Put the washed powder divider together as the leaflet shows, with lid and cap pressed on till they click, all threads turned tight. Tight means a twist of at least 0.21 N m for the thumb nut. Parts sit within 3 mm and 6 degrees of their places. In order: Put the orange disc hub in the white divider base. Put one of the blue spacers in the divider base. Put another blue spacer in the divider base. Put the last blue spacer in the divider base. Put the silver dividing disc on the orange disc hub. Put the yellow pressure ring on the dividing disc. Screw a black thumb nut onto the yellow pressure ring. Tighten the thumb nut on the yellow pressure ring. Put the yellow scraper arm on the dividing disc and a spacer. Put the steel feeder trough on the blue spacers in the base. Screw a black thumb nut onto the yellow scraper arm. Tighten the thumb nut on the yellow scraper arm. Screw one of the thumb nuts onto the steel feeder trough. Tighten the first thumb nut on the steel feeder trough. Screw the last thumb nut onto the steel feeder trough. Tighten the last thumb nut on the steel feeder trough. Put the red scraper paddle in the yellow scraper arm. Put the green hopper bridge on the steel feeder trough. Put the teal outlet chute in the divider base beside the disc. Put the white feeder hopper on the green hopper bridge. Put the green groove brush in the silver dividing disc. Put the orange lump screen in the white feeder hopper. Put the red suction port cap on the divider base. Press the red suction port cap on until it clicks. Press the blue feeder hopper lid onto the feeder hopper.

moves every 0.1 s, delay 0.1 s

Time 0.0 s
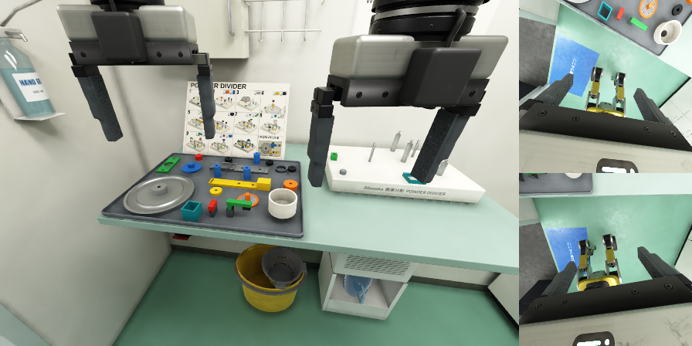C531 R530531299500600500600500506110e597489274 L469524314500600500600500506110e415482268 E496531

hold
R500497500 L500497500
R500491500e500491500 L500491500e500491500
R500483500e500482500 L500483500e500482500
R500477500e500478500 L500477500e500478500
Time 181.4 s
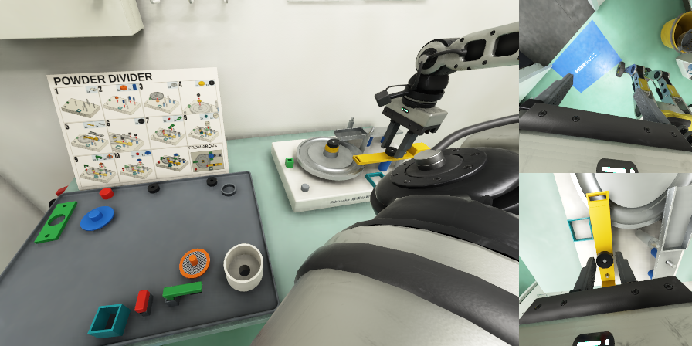C542 R587579359500600500452500588036e601501292 L393560179500600500568500573110e434520122 E453542

R500500500500447500500e506513498
R500500500500447500500
R500500500500448500500
R500500500500448500500
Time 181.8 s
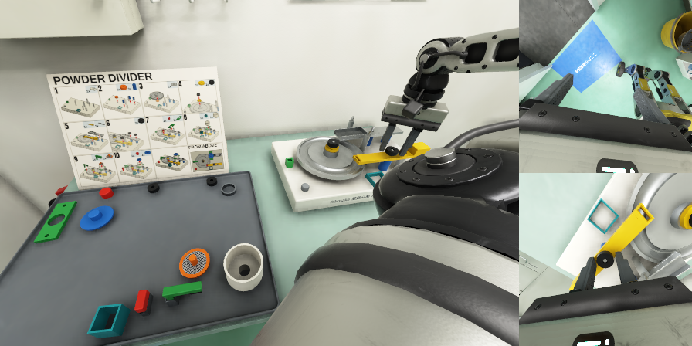C542 R587579359500600500404500527036e603505291 L393560179500600500568500573110e434520122 E453542

R500500500500447500500e505511499
R500500500500447500500
R500500500500447500500
R500500500500447500500
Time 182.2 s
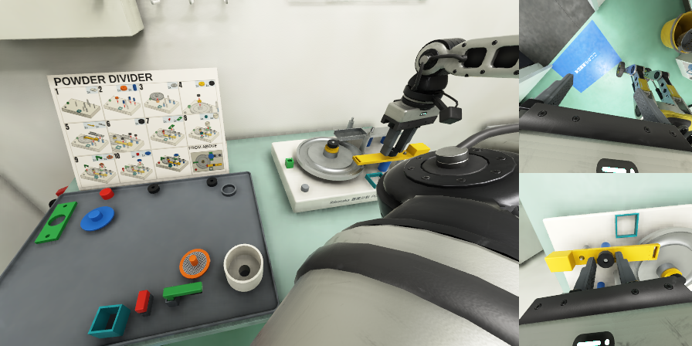C542 R587580359500600500413500450036e605510291 L393560179500600500568500573110e434520122 E453542

R500500500499448500500e503510500
R500500500499448500500
R500500500500447500500
R500500500500447500500
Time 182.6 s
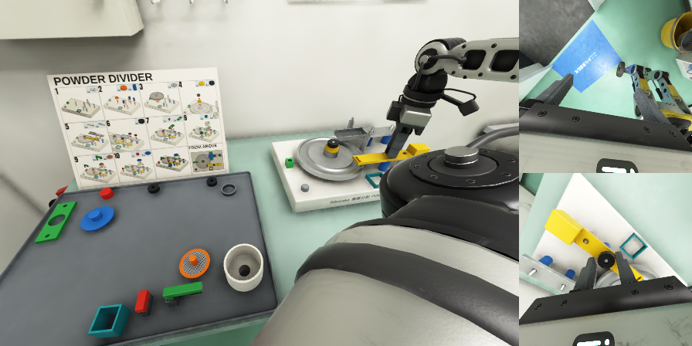C542 R587579359500600500475500403036e606513290 L393560179500600500568500573110e434520122 E453542

R500500500500447500500e502509500
R500500500500447501500
R500500500499447501500
R500499500499448500500
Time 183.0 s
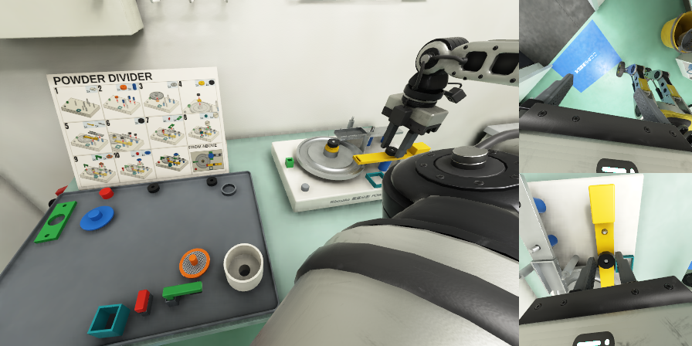C542 R587579359500600500552500415036e607516290 L393560179500600500568500573110e434520122 E453542

R500500500500448500500e502507499
R500500500500447500500
R500500500500452500500
R500500500500471500500
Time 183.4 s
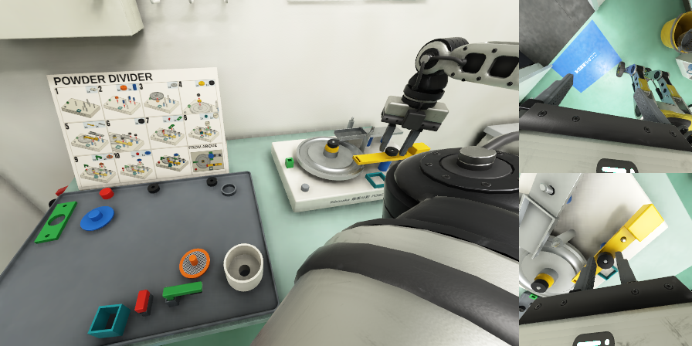C542 R587579359500600500597500475036e607518290 L393560179500600500568500573110e434520122 E453542

R500500500
hold
R500500500500500500480
hold
